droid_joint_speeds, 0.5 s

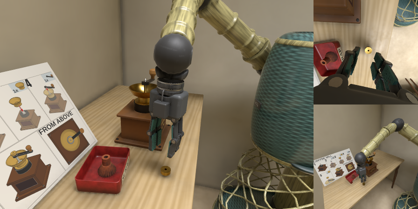R joints 126 -9 68 91 -53 -64 18, 570 352 96, 3 4 -100, -92 39 -1, 42. Torso joints 460. Camera 558 778 388, 8 -92 -39, -99 -10 3

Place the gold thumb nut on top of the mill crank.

[-0.09, -0.08, -0.05, -0.07, 0.01, -0.02, 0.01, 0.63, 0.000]
